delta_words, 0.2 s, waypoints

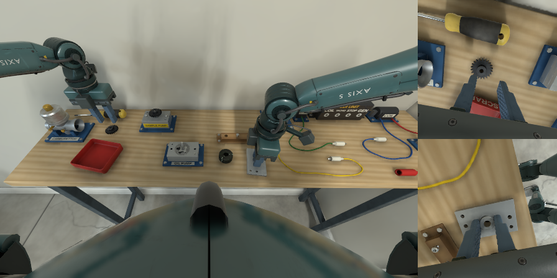R 145 414 271, 0 100 0, -14 0 -99, 23. L -341 375 404, 1 100 -1, 100 -1 -1, 34. Base. Head 0 50. Camera 1336, 0 77 64, 100 0 0

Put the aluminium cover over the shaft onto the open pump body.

R left 2 up 19 ccw 1 close 23 B500500500
